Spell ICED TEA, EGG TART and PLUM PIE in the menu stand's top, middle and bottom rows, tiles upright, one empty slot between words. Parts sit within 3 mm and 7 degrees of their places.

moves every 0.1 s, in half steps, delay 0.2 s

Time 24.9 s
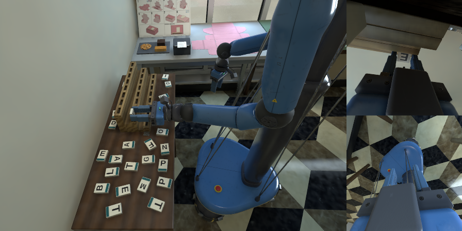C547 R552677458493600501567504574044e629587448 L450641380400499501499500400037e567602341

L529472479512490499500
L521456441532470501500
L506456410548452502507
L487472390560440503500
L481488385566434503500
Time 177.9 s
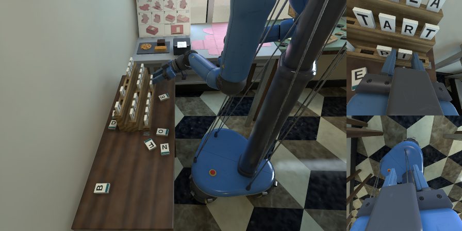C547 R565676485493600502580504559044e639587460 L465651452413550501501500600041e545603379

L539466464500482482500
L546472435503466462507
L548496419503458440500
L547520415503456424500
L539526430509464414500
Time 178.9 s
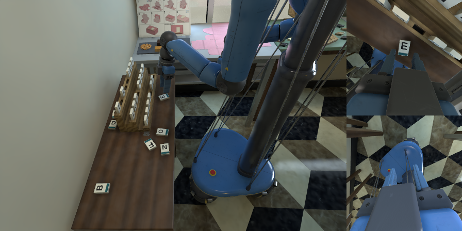C547 R565676485493600502580504559044e639587460 L482650428492599489463508593044e543603380

L493514495509498491500
hold
L500500500
hold
L500502500
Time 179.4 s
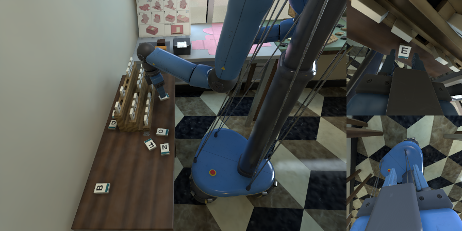C547 R565676485493600502580504559044e639587460 L478654426516598507461500592044e538602382

L502514500
L502528500
L502530502
L500526500
L500518500
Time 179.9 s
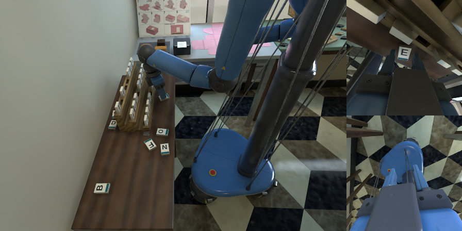C547 R565676485493600502580504559044e639587460 L478657426516598507461500592044e538603382

L500508500500500500472
L500502500
hold
L500500500
hold
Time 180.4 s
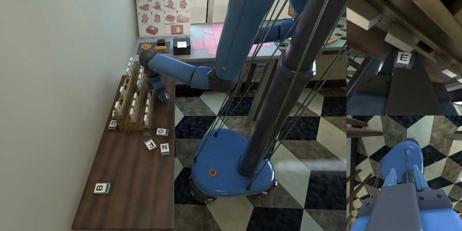C547 R565676485493600502580504559044e639587460 L479661426516598507461500592038e538603382

hold
L500498500
L500482502498500504500
L501462508493502511500
L501438522480510530500
L498420536470514551500
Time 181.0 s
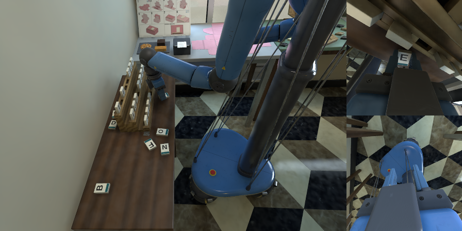C547 R565676485493600502580504559044e639587460 L478659427514599505461501592031e538603382

L483418552469512571500
L468428567476512582500
L450448582486520585500
L438468595492528584500
L441494602495536574500
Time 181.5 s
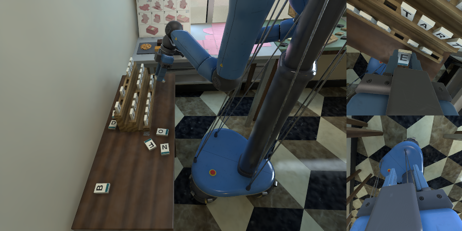C547 R565676485493600502580504559044e639587460 L475640438463591484469504595031e542603384

L454518599495540560500
L475532569495532538500
L492534535498518516500
L499522512500508504500
L500508502
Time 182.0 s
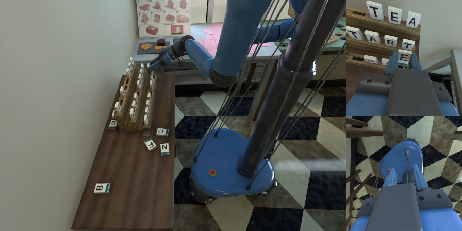C547 R565677485493600502580504559044e639587460 L462641463414550500499500600031e541602389

hold
hold
L502504498498500514500
L506508499499500528500
L510510499500500534500
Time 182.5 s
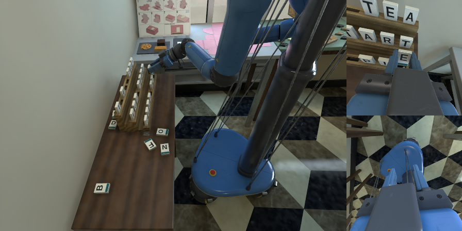C547 R565676485493600502580504559044e639587460 L461643464413549501501500600031e541602390

L510510499502500534500
L508512499501500528500
L506514501501500522500
L502514500500500514500
L500514498
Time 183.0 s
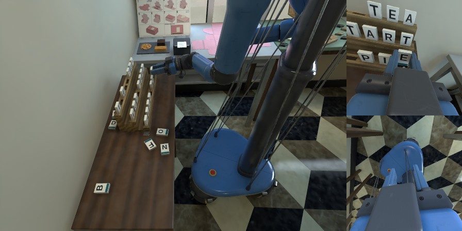C547 R565676485493600502580504559044e639587460 L464646464402521501501500600031e541602392

L500514500
L500520500
L498516500
L498510500
hold
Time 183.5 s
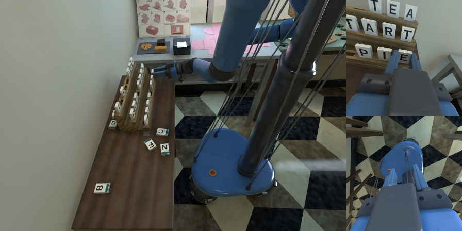C547 R565677485493600502580504559044e639587460 L464650464401517501501500600031e541601396

hold
R492486503500498500500 L500502498500500498510
R477470507500496500500 L500500498500498500506
R452456516502490502500 L505488491500496500500
R426448527502484502500 L508468481500492498500
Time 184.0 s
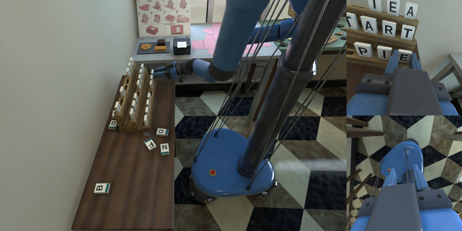C547 R564674485493600502580504560044e638587460 L464651464401517501501500600031e540601396

R412442531504482502500 L505438462503486494500
R410438531504480502500 L492416447505478491504
R408438531504478502500 L471414428512474481500
R407438533504478502500 L456426418520474472500
R409436535504476502500 L457448406521476464500
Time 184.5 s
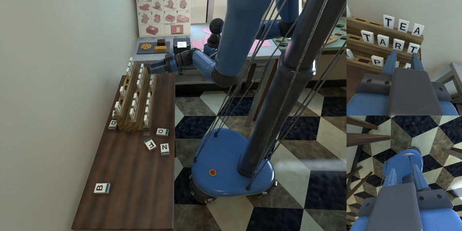C547 R542659493490599503569504573044e625595464 L463637456403524490489497599037e542602389

R409434537506476503500 L471474396521482458500
R411434537506476503500 L499502391516490456500
R415432536506476503500 L528522391510496455500
R419432532506476503500 L553538398506502454500
R426436529506476503500 L572546408501506456500
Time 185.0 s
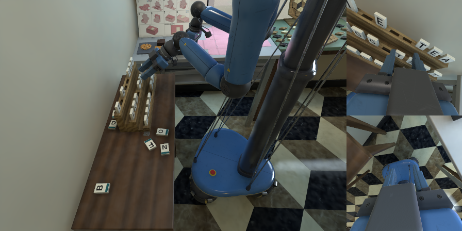C547 R516641503487599505550502587044e600602473 L457629428422561483470488595044e548603375

R443452523504482502500 L586550420499510458500
R464470516502490502500 L595552433501512458500
R485486508 L602552444501514460500
L607550451503516460500
R502500500 L610552457505516462500
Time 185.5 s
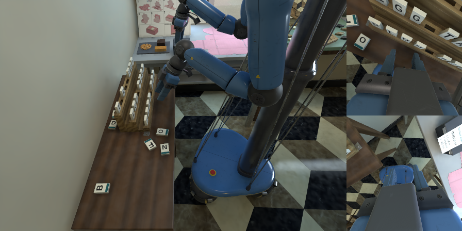C547 R501628509484599506535500594044e580602480 L480642405453588490476498597044e566599360

L609556463506514465500
L604564471506512467500
L595574478508512471500
L581584480507508479500
L565584482506504485500
